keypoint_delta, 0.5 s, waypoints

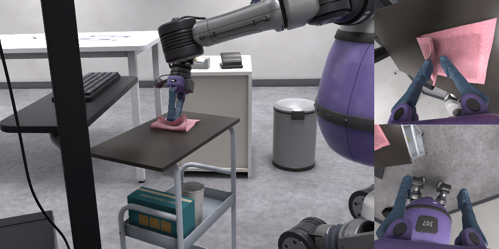R 240 131 1441, 0 100 0, 79 0 61, 100. L -55 375 1256, -18 87 -47, 31 50 81, 16. Camera 1019, -1 30 95, 100 4 0

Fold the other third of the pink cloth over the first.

R500500500 L505472514516513539508516519
